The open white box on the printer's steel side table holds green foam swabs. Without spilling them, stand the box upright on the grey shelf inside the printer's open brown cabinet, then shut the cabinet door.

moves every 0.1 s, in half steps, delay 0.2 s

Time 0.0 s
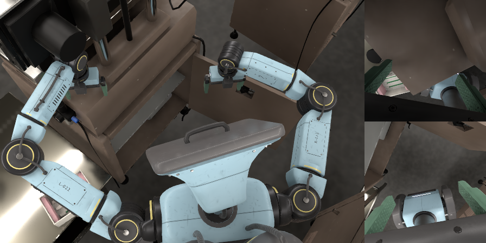C566 R542799418500600500599500512110e607754384 L424778398500600500599500513110e400734329

hold
E510496
E534485
E567471
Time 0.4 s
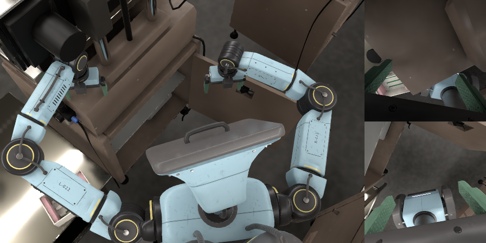C566 R542799418500600500599500512110e607754384 L424778398500600500599500513110e400734329

E598457
E617449
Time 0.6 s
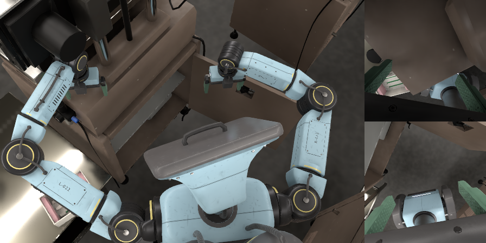C566 R542799418500600500599500512110e607754384 L424778398500600500599500513110e400734329

E620447
E604454
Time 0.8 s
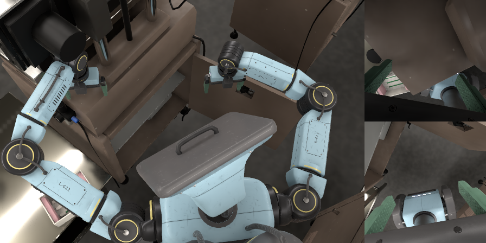C566 R542799418500600500599500512110e607754384 L424778398500600500599500513110e400734329

E573468
hold
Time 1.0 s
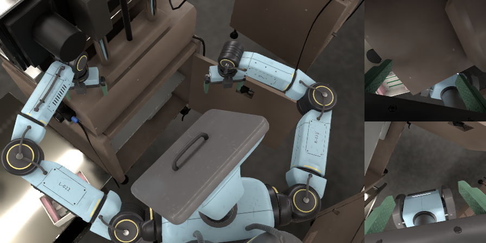C566 R542799418500600500599500512110e607754384 L424778398500600500599500513110e400734329

hold
hold
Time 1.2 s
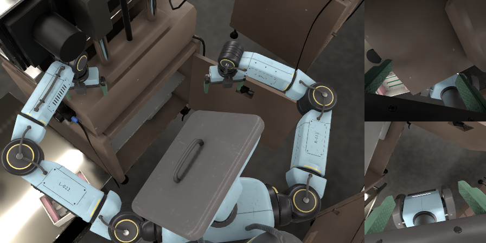C566 R542799418500600500599500512110e607754384 L424778398500600500599500513110e400734329

hold
hold
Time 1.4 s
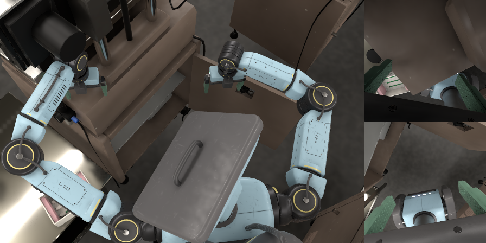C566 R542799418500600500599500512110e607754384 L424778398500600500599500513110e400734329

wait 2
L515490485510504502484
L533478472522510502467
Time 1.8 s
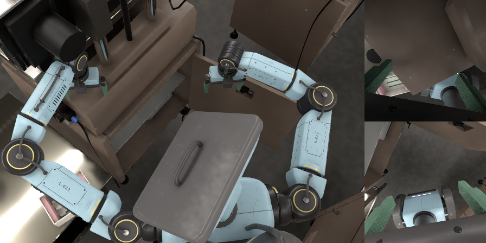C566 R542799418500600500599500512110e607754384 L424778398500600500599500513110e400734329

L552470462528514501500
L566472463529516499469
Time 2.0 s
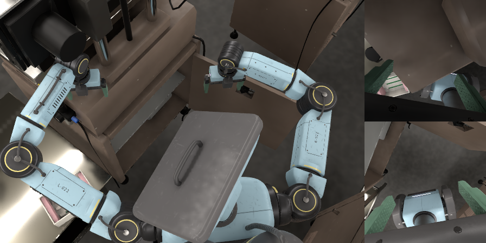C566 R542799418500600500599500512110e607754384 L427776395499600508600500510092e398735324

L580482467530520498500
L588494470530522498481
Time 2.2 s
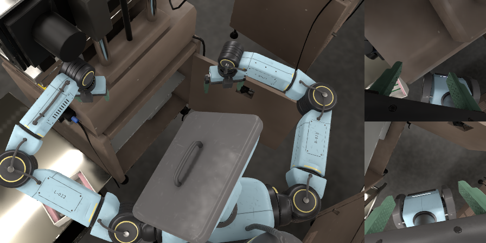C566 R542799418500600500599500512110e607754384 L435772391500598519600499504063e396735320

L590522478527524495500e494506488
L585550485524524494495e495510494
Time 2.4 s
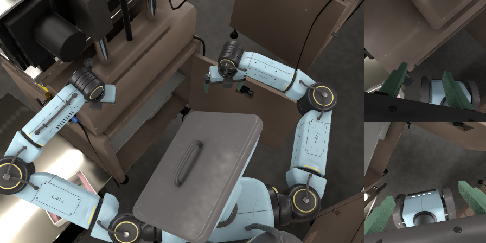C566 R542799418500600500599500512110e607754384 L444772388503595531600499495046e394736317

L573574493523522492500
L560590498520522490500
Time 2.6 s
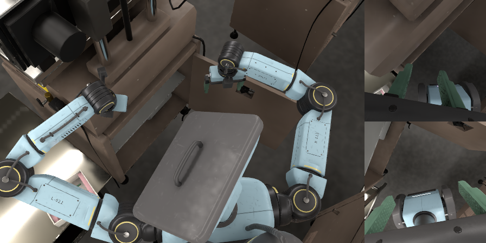C566 R542799418500600500599500512110e607754384 L454777386507592539599498486041e394737317

L546602501517522489500
L532606501517518489500
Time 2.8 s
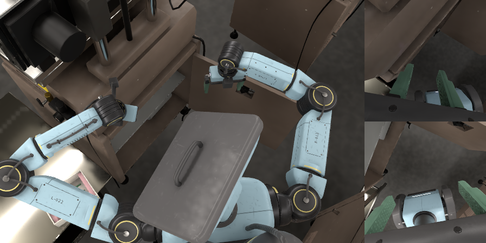C566 R542799418500600500599500512110e607754384 L461786386514588545597496478041e393741317

L519610501515516490500
L505610497516514492500
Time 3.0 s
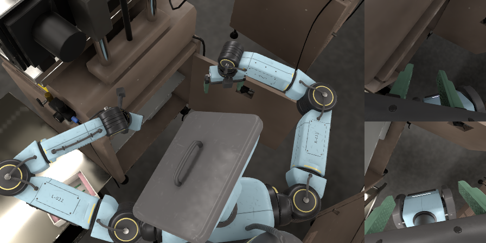C566 R542799418500600500599500512110e607754384 L465797386520584550595494470041e392747317

L491608487517512493500e486556464
Re500498500 L479602477517510493500e484548447
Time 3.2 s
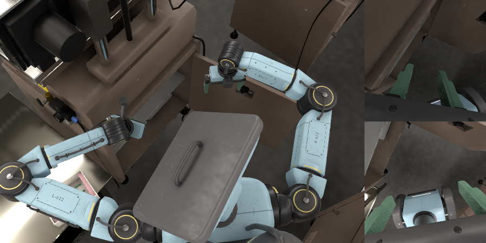C566 R542799418500600500599500512110e607754384 L466809386526581553593493465041e390753315

L465590462518510495500e485542424
L454574450519508497500
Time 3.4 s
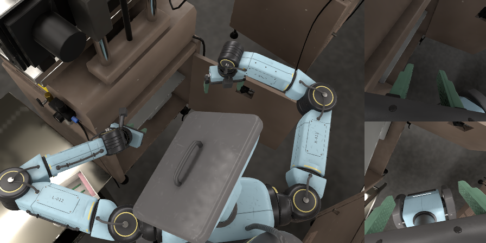C566 R542799418500600500599500512110e607754384 L463820383530576557592494461041e389759310

L445556438518506500500
L438538433517504502500
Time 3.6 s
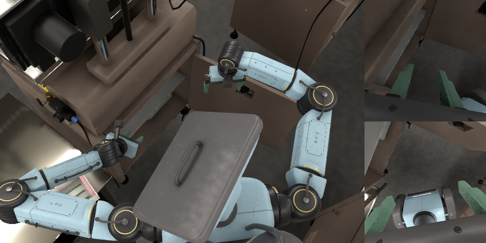C566 R542799418500600500599500512110e607753384 L458829378533572561590495457041e387762299

L432522430516502505500
L426512428514502506500e520478374
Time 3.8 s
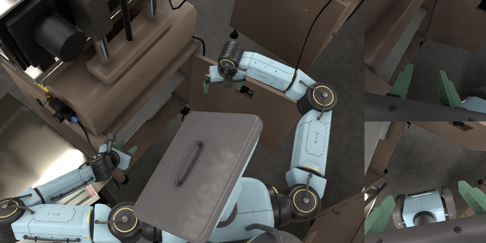C566 R542799418500600500599500512110e607753384 L452833370534568565589499455041e387764286

L426502428513502507500
L425494429509504509500
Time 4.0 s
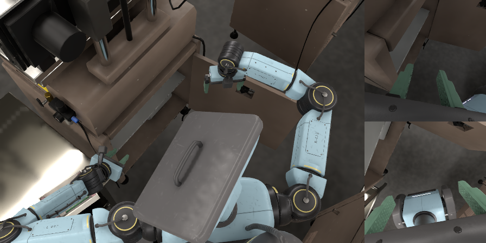C566 R542799418500600500599500512110e607753384 L444834362533565569589503455041e389762271

L426490435504506512500
L426490439498508513500
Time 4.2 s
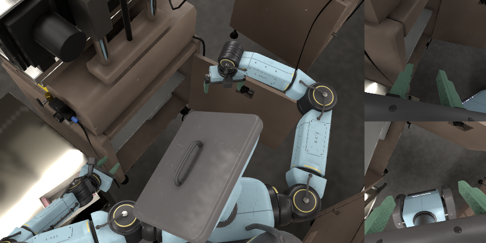C566 R542799418500600500599500512110e607753384 L436834354532563571588508454041e393755261

L425492447493510513500
L420492449489512513500
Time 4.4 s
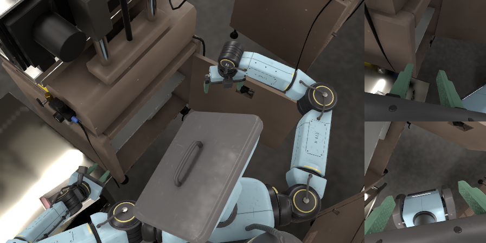C566 R542799418500600500599500512110e607753384 L428832347530565570586512451041e395745257

L414492452482514514500e513410543
L410492457478518514500e512420553
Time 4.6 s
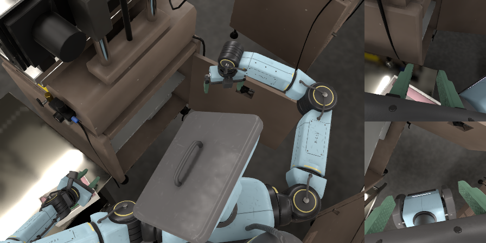C566 R542799418500600500599500512110e607753384 L419831341530569565583515446041e397735260

L406490459475520513500
L406488463474520511500
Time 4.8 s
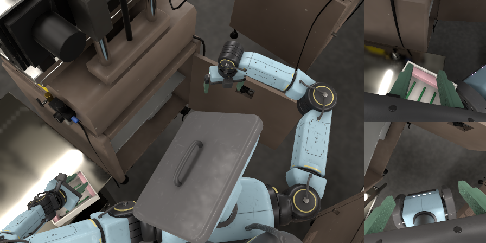C566 R542799418500600500599500512110e607753384 L409830337530576557578514440041e399726266

L408488467472520512500
L411488472472520510500
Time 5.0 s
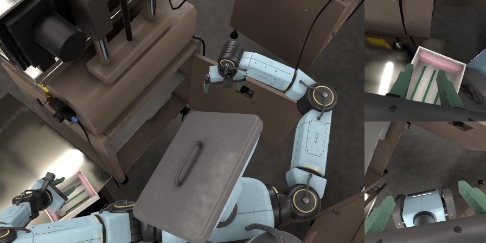C566 R542799418500600500599500512110e607753384 L398828333531583547573511432041e400719273

L417488475473518509500
L428488479476516510500
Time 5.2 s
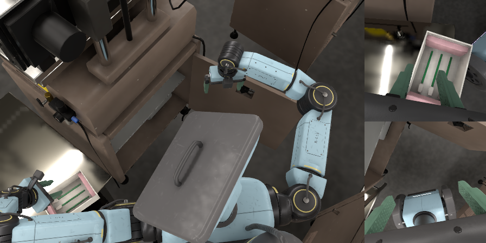C566 R542799418500600500599500512110e607753384 L389827329531588535567506426041e400716280

L454490486483510507500
L481496494
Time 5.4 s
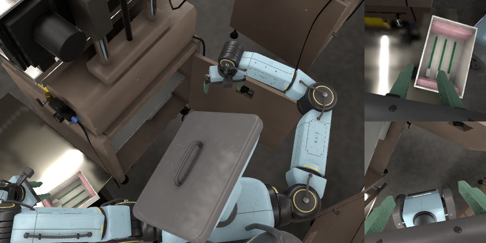C566 R542799418500600500599500512110e607753384 L380825327529592525562502421041e400715286

hold
hold
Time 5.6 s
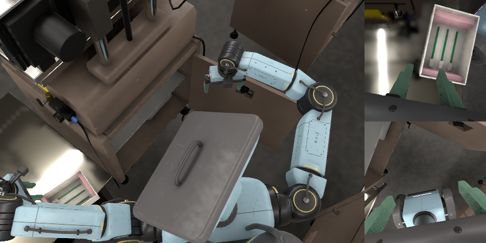C566 R542799418500600500599500512110e607753384 L378825326529593521561499420041e400715288

L501502502502500499500
L505508504507500492500
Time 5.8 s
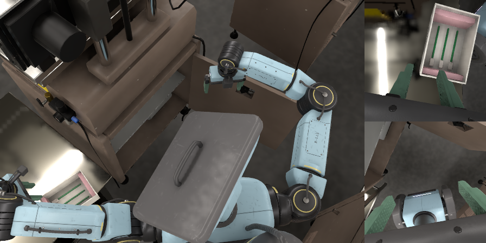C566 R542799418500600500599500512110e607753384 L378825326529593522561500421041e400715288

L511514508514500484500
L514518511518500477500
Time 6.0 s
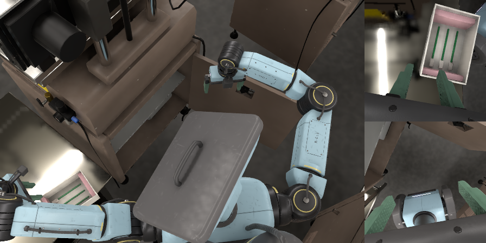C566 R542799418500600500599500512110e607753384 L378825327531592524561500420041e399717287

L516518514520500474500
L517520516522500473500
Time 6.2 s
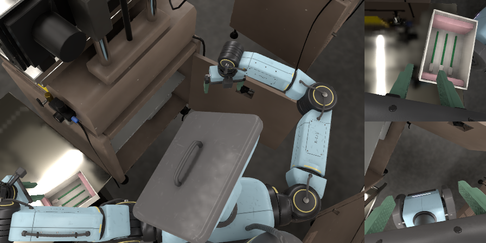C566 R542799418500600500599500512110e607753384 L380827328539587529561500420041e396722284

L519522515522500473500
L518524513520500474500
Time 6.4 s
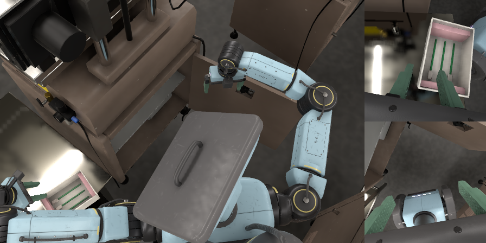C566 R542799418500600500599500512110e607753384 L382830330548580536561500420041e393728281

L518528513519500476500
L519538515515498481500
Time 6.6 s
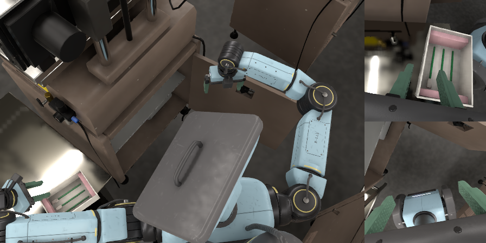C566 R542799418500600500599500512110e607753384 L384832331555572542561500420041e391735280

L519548515511498486500
L514552511505500493500
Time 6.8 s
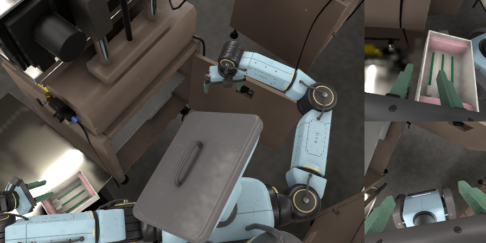C566 R542799418500600500599500512110e607753384 L386836333561564547561500421041e389742280

L507550505
L503540501
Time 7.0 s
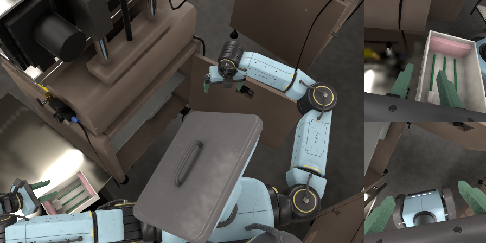C566 R542799418500600500599500512110e607753384 L388842334563561548561500421041e388748281

L501530502
L500516500
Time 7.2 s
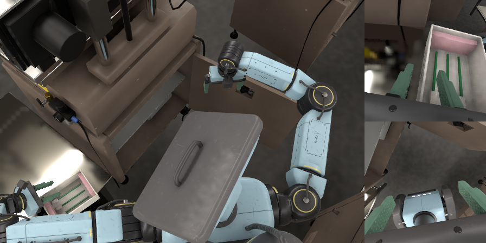C566 R542799418500600500599500512110e607753384 L388847334563561548561500421041e387752282

hold
L500500500
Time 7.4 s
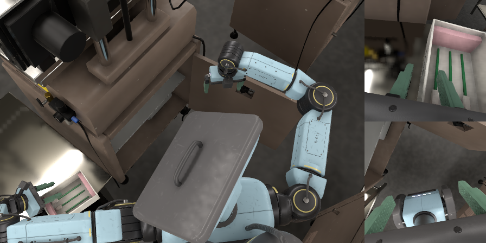C566 R542799418500600500599500512110e607753384 L388849334563561548561500421041e387754282

L500500500500500500497
hold
